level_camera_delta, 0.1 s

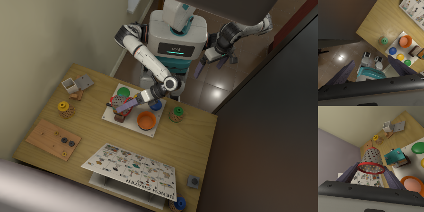R -42 880 376, -74 65 -18, 48 70 53, 90. L 349 812 567, 0 100 0, -89 0 -46, 128. Base. Camera 1171, 12 91 40, 99 -13 0

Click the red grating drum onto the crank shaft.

R539523507513493504485 L500500500500500500500 B500500500
